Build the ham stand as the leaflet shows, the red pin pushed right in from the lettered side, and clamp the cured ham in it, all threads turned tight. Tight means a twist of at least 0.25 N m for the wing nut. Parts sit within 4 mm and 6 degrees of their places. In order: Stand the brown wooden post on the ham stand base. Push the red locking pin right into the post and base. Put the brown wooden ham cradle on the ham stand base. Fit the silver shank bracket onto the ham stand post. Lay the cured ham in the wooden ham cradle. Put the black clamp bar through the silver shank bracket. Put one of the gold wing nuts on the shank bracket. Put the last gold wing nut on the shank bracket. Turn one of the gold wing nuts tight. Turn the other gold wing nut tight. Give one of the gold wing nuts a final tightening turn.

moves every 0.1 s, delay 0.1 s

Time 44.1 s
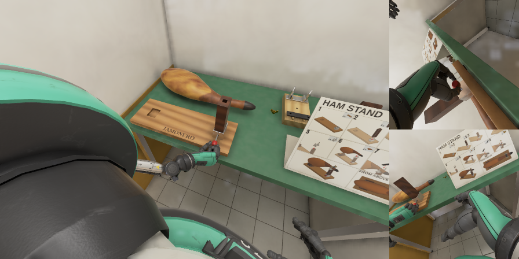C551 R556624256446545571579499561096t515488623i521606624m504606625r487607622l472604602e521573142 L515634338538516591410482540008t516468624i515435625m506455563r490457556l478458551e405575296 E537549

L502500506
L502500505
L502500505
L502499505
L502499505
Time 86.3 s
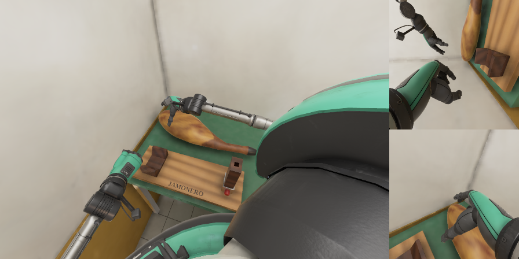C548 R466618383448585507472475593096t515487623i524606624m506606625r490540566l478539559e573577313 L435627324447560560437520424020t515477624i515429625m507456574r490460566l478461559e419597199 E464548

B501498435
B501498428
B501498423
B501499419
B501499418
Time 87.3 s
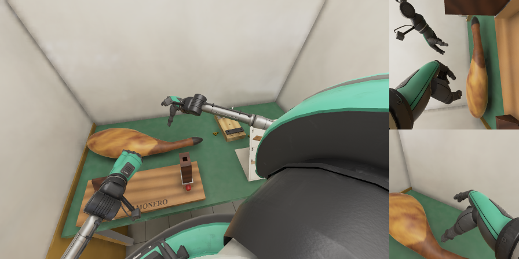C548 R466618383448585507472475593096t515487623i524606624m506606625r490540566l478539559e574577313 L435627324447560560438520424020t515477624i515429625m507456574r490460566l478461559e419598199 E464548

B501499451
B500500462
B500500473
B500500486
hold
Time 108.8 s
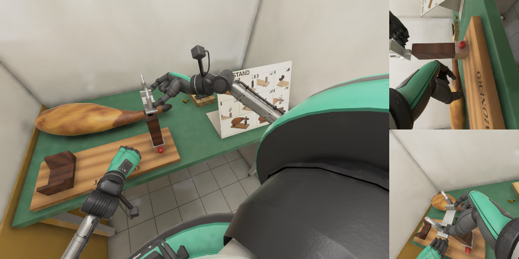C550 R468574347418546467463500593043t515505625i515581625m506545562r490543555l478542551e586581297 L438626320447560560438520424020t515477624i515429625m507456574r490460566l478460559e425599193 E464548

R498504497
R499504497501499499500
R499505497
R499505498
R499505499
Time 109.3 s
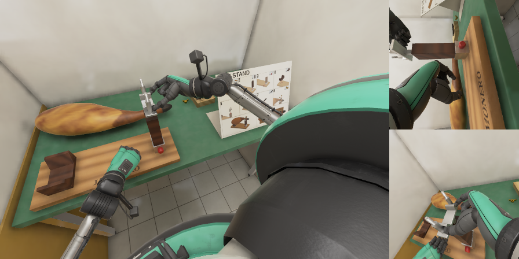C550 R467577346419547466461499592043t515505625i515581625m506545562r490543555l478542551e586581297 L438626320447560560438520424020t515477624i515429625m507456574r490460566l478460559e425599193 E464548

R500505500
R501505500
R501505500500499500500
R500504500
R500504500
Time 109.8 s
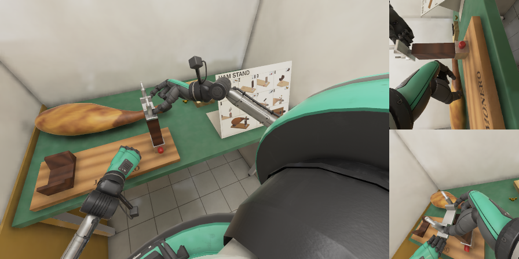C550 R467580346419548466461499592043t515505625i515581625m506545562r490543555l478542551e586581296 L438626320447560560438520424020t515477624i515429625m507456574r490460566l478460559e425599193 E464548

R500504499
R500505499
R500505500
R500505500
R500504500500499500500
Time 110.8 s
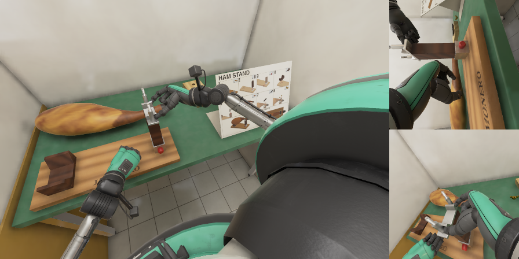C550 R467586346419548465460499591043t515505625i515581625m506545562r490543555l478542551e586582294 L438626320447560560438520424020t515477624i515429625m507456574r490460566l478460559e425599193 E464548

hold
R500499500
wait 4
R500499500
hold
hold
hold
Rt501517500i501483498
R500500500t501500500i500499500
Rt500499500i500501500
Rt500499500i500502500
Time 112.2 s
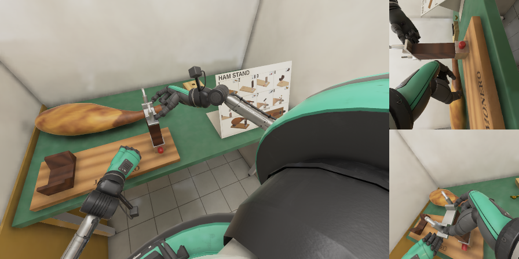C550 R467586346419548465460499591047t516502625i515583625m506545562r490543555l478542551e586582295 L438626320447560560438520424020t515477624i515429625m507456574r490460566l478460559e425599193 E464548

Rt500499500i500502500
Rt500498500i500502500
Rt500491500i500512500m500499504r500498504l500499503
Rt500491499i501513500m500499506
Rt500495499m500501507r500498507l501498506
Ri500503500m500500506r500500504l501499503
Rt500502500m500500505r500500504
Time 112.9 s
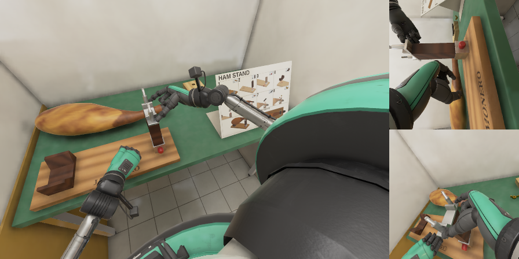C550 R467586346419548465460499591062t516494624i515597625m506545569r490541561l478540555e586582295 L438626320447560560438520424020t515477624i515429625m507456574r490460566l478460559e425599193 E464548

Rt500503500m500499504r500500502l500500502
Rr500500502
Rr500500502
Rm500500501l500500502
R503497501r500499501 L499498502500500499500
R509494503r500499501 L497495505501500497500
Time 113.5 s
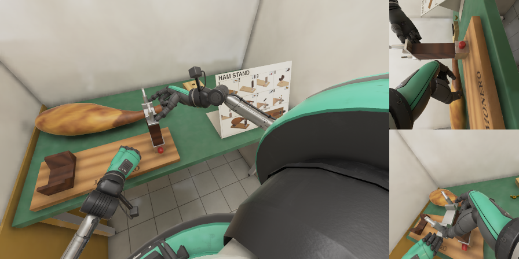C550 R468586346419548465460499591059t516497624i515597626m506544574r490541565l478539559e586582295 L438626320447560560438520424020t515477624i515429625m507456574r490460566l478460559e425599193 E464548

R517489506l501500501 L495491509501499495500
R523484509 L493488513501499494500
R525478509502499500500 L491484517502498492500
R522474505506498500500 L489481520502498490500
R510475495511498500500 L487479522503498489500
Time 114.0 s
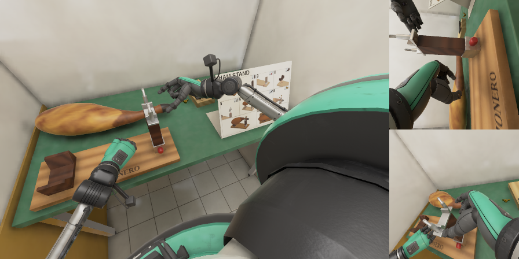C550 R478577350420549466459496591059t516497624i515597626m506544574r490540566l479539560e592576293 L434619328453565560443529424020t515477624i515429625m507456574r490460566l478460559e421597199 E464548

R491481483515497499500 L485477524503498488500
R478484476518496499500 L485477525503498487500
R476484476519495500500 L485477525503498487500
R477481479519495500500 L485477525503498488500
R476477483518495500500 L486476525503498488500
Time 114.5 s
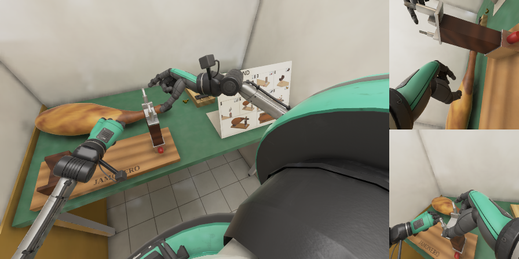C550 R470568340422559477452469582059t516497624i515597626m506544574r490540566l479539560e591576295 L427608341466571562454545424020t515477624i515429625m507456574r490460566l478460559e416593211 E464548

R471473485518494501500 L486476525503498488500
R466471485518494501500 L486477525503498487500
R463472485519494500500 L485477525503498487500
R464475485519494500500 L485477525503498488500
R466479485519495500500 L486478523503498489500
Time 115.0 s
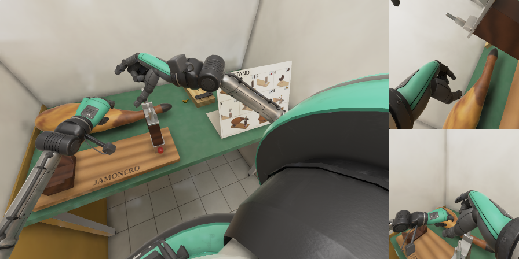C550 R454555333424564490445445562059t516497624i515597626m506544574r490540566l479539560e577578308 L420596354480574565468558425020t515477624i515429625m507456574r490460566l478460559e412587222 E464548

R469483484519495500500 L488480520503498490500
R473486484518495500500 L490483518502498491500
R477489485516496500500 L492485516502499492500
R483492488512497500500 L493488512502499494500
R488494492509498500500 L495492509502499495500
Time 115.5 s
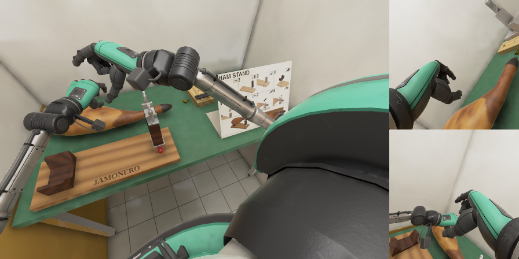C550 R441548326425566503440430539059t516497624i515597626m506544574r490540566l479539560e563580315 L415588363490574567479564426020t515477624i515429625m507456574r490460566l478460559e411582231 E464548

R493496495505498500500 L497494506
R497498498502499500500
L500499500500500500500
hold
hold
B502498500
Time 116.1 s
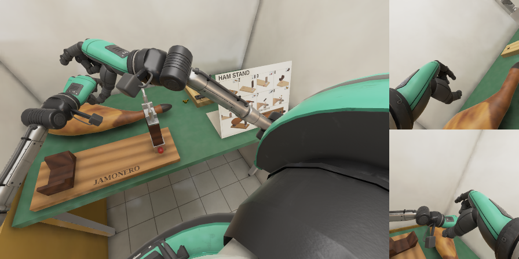C550 R439547325425566506440428535059t516497624i515597626m506544574r490540566l479539560e561580316 L415587365492573568481566427020t515477624i515429625m507456574r490460566l478460559e411581232 E464548

B509492500
B518483501
B526475501
B531470501
B534468500
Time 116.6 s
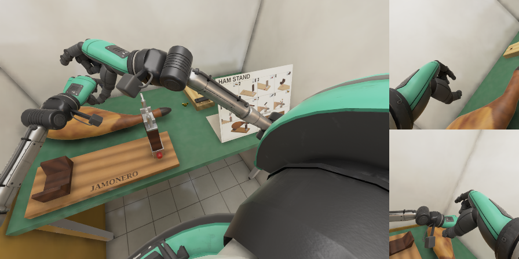C550 R439547325425566506440428535059t516497624i515597626m506544574r490540566l479539560e561580319 L415586365492573568482566427020t515477624i515429625m507456574r490460566l478460559e411581235 E464548

B534468501
R500499497 B531471501
B524478501
B515486500
hold
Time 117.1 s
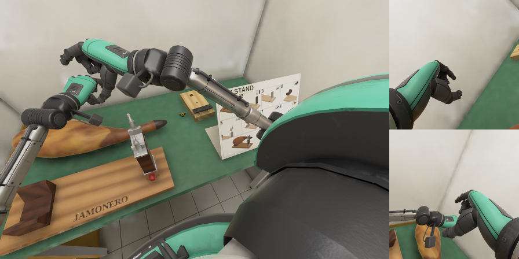C550 R439548325425566505440428535059t516497624i515597626m506544574r490540566l479539560e561580315 L415587364492573567481565427020t515477624i515429625m507456574r490460566l478460559e411581231 E464548

hold
hold
hold
hold
hold
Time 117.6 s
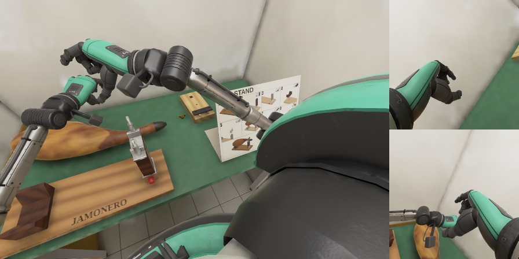C550 R439547325425566506440428535059t516497624i515597626m506544574r490540566l479539560e561580316 L415586365492573568481566427020t515477624i515429625m507456574r490460566l478460559e411581232 E464548

hold
hold
hold
E512491
E539471
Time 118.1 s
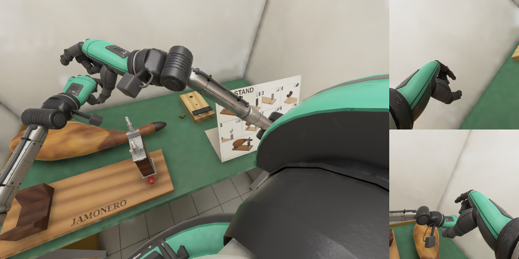C550 R439547325425566506440428535059t516497624i515597626m506544574r490540566l479539560e561580316 L415587365492573568481566427020t515477624i515429625m507456574r490460566l478460559e411581232 E464548

E573446
E599426
E607420
E592430
E561454
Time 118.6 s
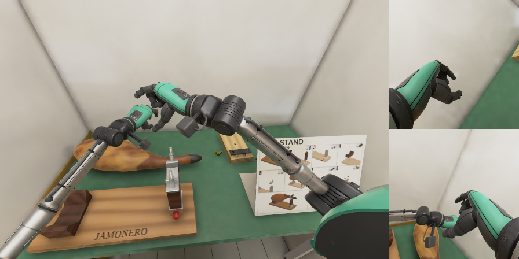C533 R481554337433566535458428556059t516497624i515597626m506544574r490540566l479539560e589586281 L474593384519573566454566440020t515477624i515429625m507456574r490460566l478460559e419587263 E487531

hold
hold
hold
hold
hold
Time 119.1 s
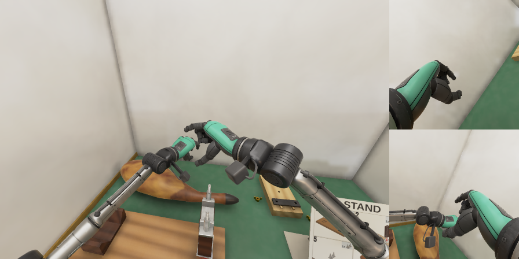C527 R499556338439566545468428562059t516497624i515597626m506544574r490540566l479539560e597589265 L499595385529573562445566448020t515477624i515429625m507456574r490460566l478460559e425590274 E496524

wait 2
Lt500504501i500495501m499500504r500500501
Lt500514502i500484502m499499520r500502512l501502505
Lt500526501i501474501m498478542r498488541l501500526
Lt500529498i504476499m498445545r497454554l497477546
Lt500521496i503482496m498447529r497436540l492441539
Lt500511497i505490497m500464508r499446515l492437516
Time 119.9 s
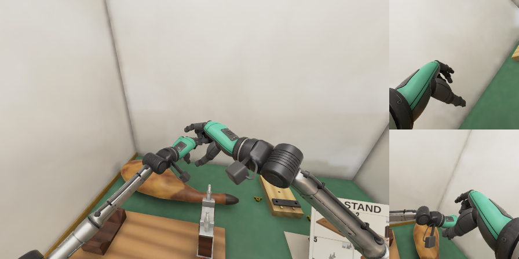C527 R499556338439566545468428562059t516497624i515597626m506544574r490540566l479539560e597589265 L499596385529573562445566448087t515508624i518399625m504412625r487422622l476439607e425590274 E496524

Li503495499m500482500l496462498
Lr500490498l500484494
Lr500496499
hold
hold
hold
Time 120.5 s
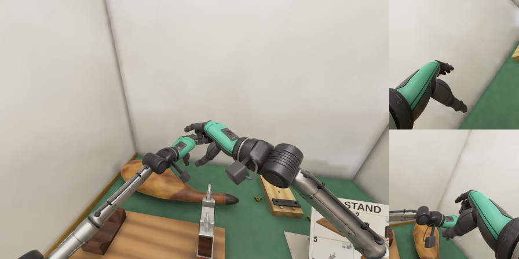C527 R499556338439566545468428562059t516497624i515597626m506544574r490540566l479539560e597589265 L499595385529573562445566448096t515512623i521394624m504394625r487393622l472397603e425590274 E496524

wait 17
L498505494500500499500t500492502i500506501m500503500r500504500l500503502
L496512487499500498500t500490502i500512501m500509500r500509500l500507504
L492522476498499496500t500491501i500507501m500512500r500512500l500508504
L489529468498499494500t500495500i500505500m500510500r500510500l500503502
L487535462498499493500t500497500i500503500m500505500r500505500l500503501
L487537461498499493500i500502500m501500500r500502500
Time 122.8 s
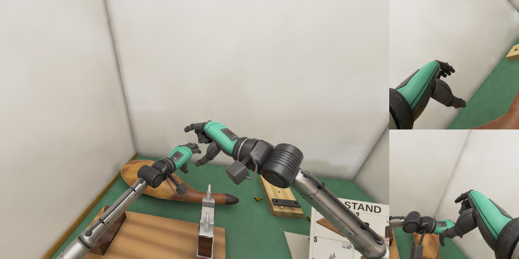C527 R499556338439566545468428562059t516497624i515597626m506544574r490540566l479539560e597589265 L496605374533573560450568446081t515502624i521405626m504406625r487406622l472405607e420599261 E496524

L489540463497499493500t500490501i500505501m500502500
L492542468497499494500t500498500i500501500m500501500
L498541480498499495500t500492501i500505501m500503500
L503538493499499496500t500503499i500499499m500500499
L506528504499500498500m500499500
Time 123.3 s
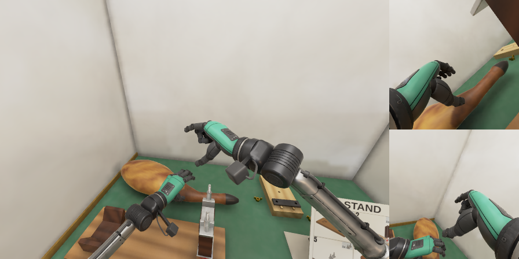C526 R499556338439566545468428562059t516497624i515597626m506544574r490540566l479539560e597589265 L492626359540571559459571442070t515495625i521410626m504408625r487407622l473410609e417604248 E496524

L506517508m500499500
L504507506
hold
hold
L500499500
